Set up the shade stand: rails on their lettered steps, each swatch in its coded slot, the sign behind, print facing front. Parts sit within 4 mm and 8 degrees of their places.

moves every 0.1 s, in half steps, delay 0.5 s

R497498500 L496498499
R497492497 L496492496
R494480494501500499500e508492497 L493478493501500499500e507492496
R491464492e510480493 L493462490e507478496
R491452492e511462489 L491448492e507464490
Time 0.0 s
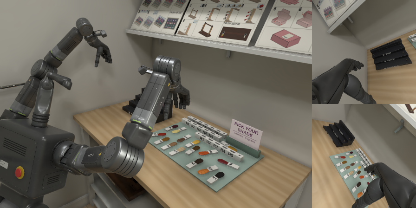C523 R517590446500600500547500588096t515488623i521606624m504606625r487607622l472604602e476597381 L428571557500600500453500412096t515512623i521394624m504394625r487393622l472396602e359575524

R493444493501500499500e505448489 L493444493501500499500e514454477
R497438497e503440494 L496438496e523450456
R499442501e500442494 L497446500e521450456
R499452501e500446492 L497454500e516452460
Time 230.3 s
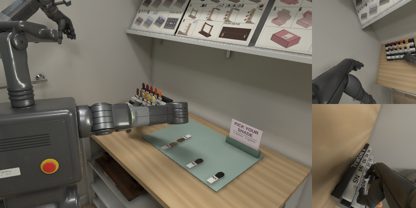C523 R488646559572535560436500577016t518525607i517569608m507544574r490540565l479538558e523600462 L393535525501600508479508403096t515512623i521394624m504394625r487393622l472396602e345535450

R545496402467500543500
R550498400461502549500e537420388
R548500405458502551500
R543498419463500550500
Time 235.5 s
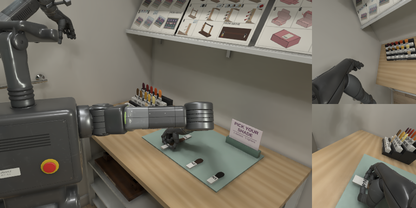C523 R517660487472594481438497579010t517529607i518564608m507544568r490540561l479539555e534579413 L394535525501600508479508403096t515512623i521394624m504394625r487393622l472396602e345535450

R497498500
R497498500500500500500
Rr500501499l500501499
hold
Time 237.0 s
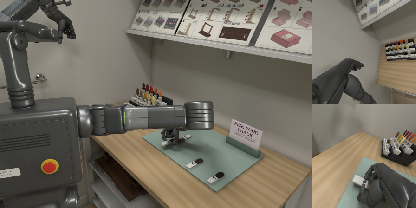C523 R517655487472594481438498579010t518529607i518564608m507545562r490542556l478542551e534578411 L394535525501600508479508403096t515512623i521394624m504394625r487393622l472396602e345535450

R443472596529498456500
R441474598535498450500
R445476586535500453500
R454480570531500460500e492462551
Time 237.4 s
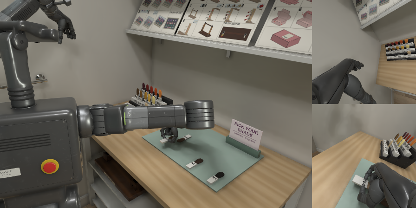C523 R516652490476596483438498579010t518529607i518564608m507545562r490542556l478542551e534577411 L394535525501600508479508403096t515512623i521394624m504394625r487393622l472396602e345535450

R460484559528498466500e491472552
R463488556526498467500
R461488554526498467500t499506497r500501499
R464486554528498466500
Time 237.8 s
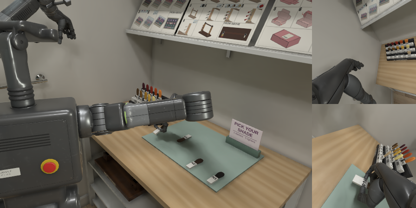C523 R506647509505600503437501578010t518529607i518564608m507545562r490542556l478542551e533572418 L393535525501600508479508403096t515512623i521394624m504394625r487393622l472396602e345535450

R461486563531498460500
R456484577536500451500
R448482591542500446500
R445480597543498444500
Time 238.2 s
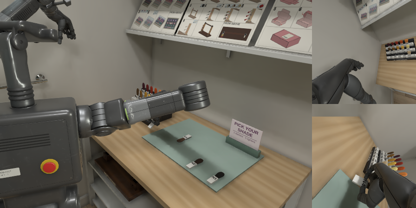C523 R499645522528594521437502577010t518529607i518564608m507545562r490542556l478542551e532567428 L393535525501600508479508403096t515512623i521394624m504394625r487393622l472396602e345536450

R443482601542498446500
R445482603539500449500
R456488594533500457500
R474498581526500464500
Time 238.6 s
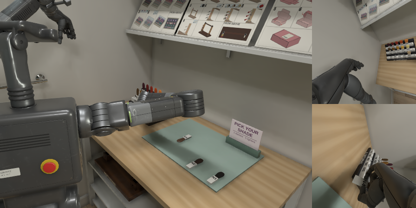C523 R492642536552575540437503577010t517529607i518564608m507545562r490543555l478542551e532579440 L394535525501600508479508403096t515512623i521394624m504394625r487393622l472396602e345535450

R498508557518500476500
R512514534
R517512514503498494500
hold
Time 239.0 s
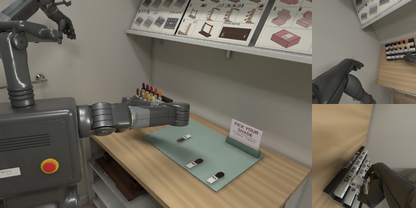C523 R482637557572540556437503578010t517529607i518564608m507545562r490543555l478542551e524600460 L393536525501600508479508403096t515512623i521394624m504394625r487393622l472396602e345535450

hold
R499498499
hold
R499498499
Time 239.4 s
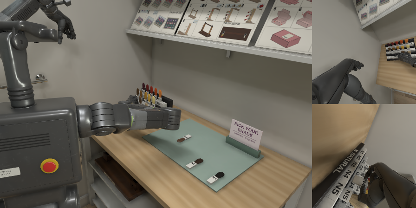C523 R481638568576525560438503578010t517529607i518564608m507545562r490543555l478542551e516610469 L393535525501600508479508403096t515512623i521394624m504394625r487393622l472396602e345535450

R499500499500500506500
R499504499502502510500
R500506497
R499506496
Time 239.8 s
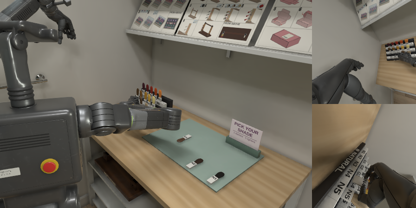C523 R482639568576524560437504578010t517529607i518564608m507545562r490543555l478542551e516610468 L393535525501600508479508403096t515512623i521394624m504394625r487393622l472396602e345535450

R497504497500504500500
R499506499
R499506499500506503500
R501506499499506504500
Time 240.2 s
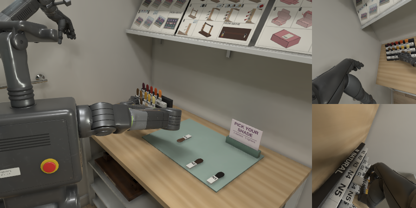C523 R482640569575527560438501578010t517529607i518564608m507545562r490543555l478542551e516610468 L393535525501600508479508403096t515512623i521394624m504394625r487393622l472396602e345535450

R500508500497508506500
R500508500496508504500
R499508499496508504500
R499508499496508504500
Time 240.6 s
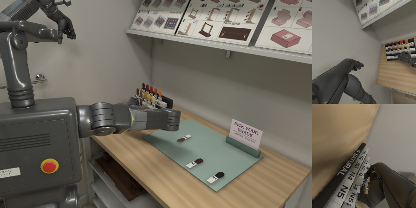C523 R482641569576527558439501579010t517529607i518564608m507545562r490543555l478542551e516611469 L393535525501600508479508403096t515512623i521394624m504394625r487393622l472396602e345535450

R501508499497504506500
R500508497499502504500t501505498i501493497
Rt500502499i500497499
R497500497499500501500t500499500i500501500
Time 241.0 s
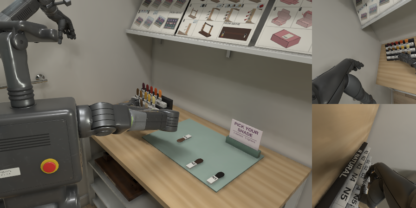C523 R482644569578531554443500582010t517529607i518564608m507545562r490543555l478542551e514613470 L393535525501600508479508403096t515512623i521394624m504394625r487393622l472396602e345535450

hold
R496498496t500498500i500502500
Rt500497500i500503500
R496496496t499496500i499504500m500499502r500499502l500499501
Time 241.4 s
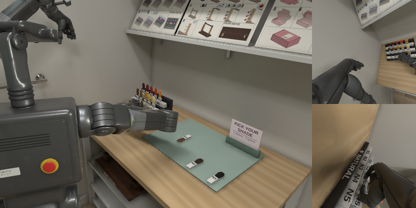C523 R483646569579534551446500584010t517529607i518564608m507545562r490543555l478542551e513613470 L393536525501600508479508403096t515512623i521394624m504394625r487393622l472396602e345535450

R494496494t500498500m500499507r500499504l500498504
R493494493m500499508r500498507l501497504
R494496494m500499507l501499505
Rm500500505
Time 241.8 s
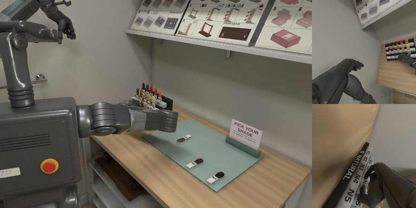C523 R482646568579535551446500584013t517527607i517566608m507545562r490543555l478542551e513614470 L393535525501600508479508403096t515512623i521394624m504394625r487393622l472396602e345535450

Rr500500502l500500502
Rr500500502l500500502
Rr500500502
Rm500500501r500500502l500500502
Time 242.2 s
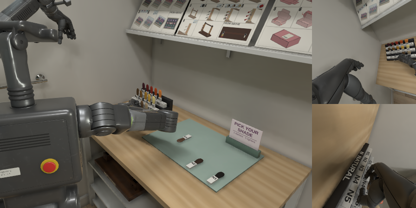C523 R481646568579535551445500584017t517525607i517569608m507544570r490541561l478539554e513614470 L393535525501600508479508403096t515512623i521394624m504394625r487393622l472396602e345535450

hold
R499496496r500500501
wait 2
R500496497l501500500
hold
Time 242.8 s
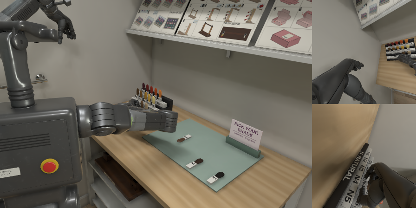C523 R481646568579535551445500584017t517525607i517569608m507544574r490540566l478539559e513614470 L393535525501600508479508403096t515512623i521394624m504394625r487393622l472396602e345535450

hold
R484492485500504500500
R473488468500508503500
R468486450496522510500
R478490437492538517500
R483492428490552524500e466518526
R490492427492560528500
R503492431495562531500
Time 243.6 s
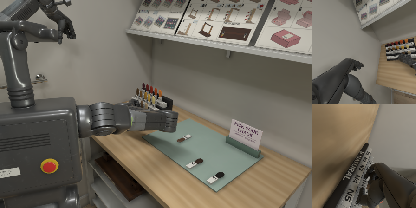C523 R481646567579535550446500584017t517525607i517569608m507544574r490540566l479539559e513614470 L393535525501600508479508403096t515512623i521394624m504394625r487393622l472396602e345535450

R518492439496560530500
R525492454499550524500
R525492469502538518500
R522494477502532516500e504492501
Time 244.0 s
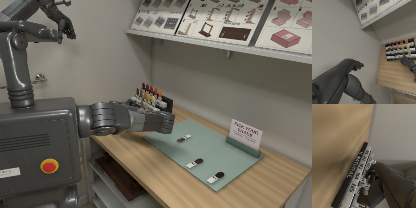C523 R476645555584546531466500594017t517525607i517569608m507544574r490540566l479539559e509617473 L393535525501600508479508403096t515512623i521394624m504394625r487393622l472396602e345535450

R522494480502530516500e519450510
R534492477504540518500e530412512
R551488471510552524500e538400501
R560488469513560527500e538420487
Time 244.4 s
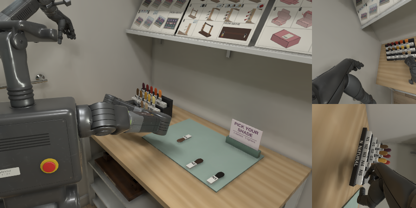C523 R479644542578563497504499600017t517525607i517569608m507544574r490540566l479539559e505620476 L393536525501600508479508403096t515512623i521394624m504394625r487393622l472396602e345535450

R560490472516560529500e534446477
R560490475519562527500e531466471
R559490477522560524500e529472470
R559490477524560521500e528480468
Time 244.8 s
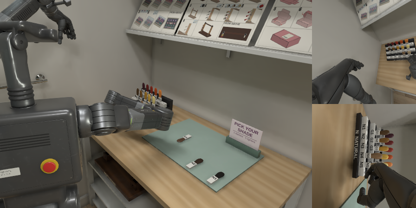C523 R484644537568571482527499596017t517525607i517569608m507544574r490540566l479539559e508611477 L393536525501600508479508403096t515512623i521394624m504394625r487393622l472396602e345535450

R561490478527560518500
R561490478527560515500
R559490477527560512500
R560492475530560509500
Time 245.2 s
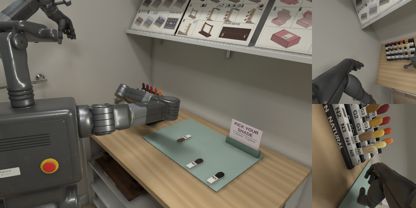C523 R495643531542585467563499577017t517525607i517569608m507544574r490540566l479539559e515599473 L394535525501600508479508403096t515512623i521394624m504394625r487393622l472396602e345535450

R560492475531560505500
R560496472531560502500
R558496472531560500500
R559498471530560495500
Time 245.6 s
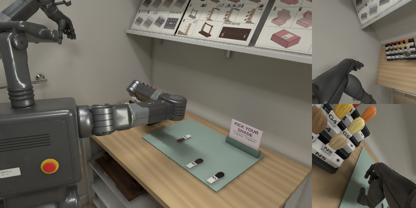C523 R506642527517594471589498545017t517525607i517569608m507544574r490540566l479539559e521595466 L393535525501600508479508403096t515512623i521394624m504394625r487393622l472396602e345536450

R560498469530562493500
R559504465530560490500
R559508462530560487500
R555518458527558484500
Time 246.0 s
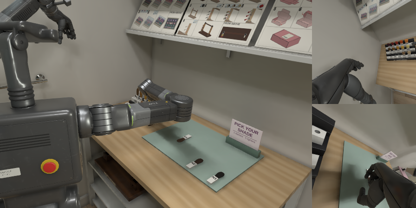C523 R518642524502599487600498504017t517525607i517569608m507544574r490540566l479539559e526592458 L393535525501600508479508403096t515512623i521394624m504394625r487393622l472396602e345536450

R549526455522556483500
R540536458518550481500
R531538466515540484500
R517536477510526490500
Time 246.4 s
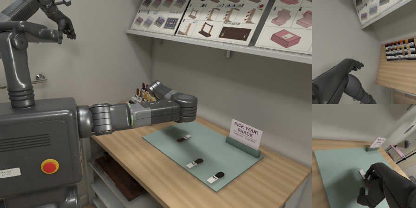C523 R530642519505600507592498462017t517525607i517569608m507544574r490540566l479539559e529589451 L393535525501600508479508403096t515512623i521394624m504394625r487393622l472396602e345536450

R507530487504514496500
R500518497501506499500
R499506499
hold
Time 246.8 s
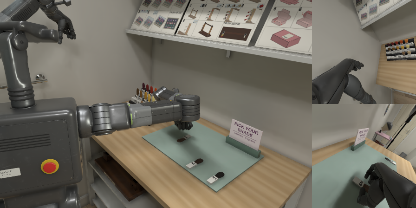C523 R541648511522596518571497430017t517525607i517569608m507544574r490540566l479539559e531587447 L393535525501600508479508403096t515512623i521394624m504394625r487393622l472396602e345536450

hold
R499510499
R500522500
R497526500
